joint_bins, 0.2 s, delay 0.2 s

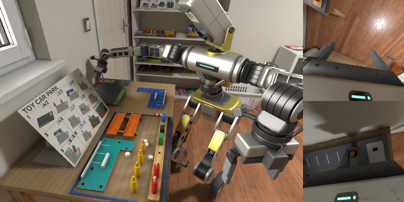R joints 120 107 -120 68 -105 64 22, 259 -766 60, 22 -32 -92, -83 -56 0, 21. L joints 108 46 -96 66 99 -102 69, 531 348 241, 0 0 -100, -75 66 0, 110. Torso joints 285. Base. Camera 901 355 613, -64 -57 -51, -67 74 2

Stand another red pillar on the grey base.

128 128 128 128 128 128 128 0 128 128 128 128 128 128 128 255 128 128 128 128
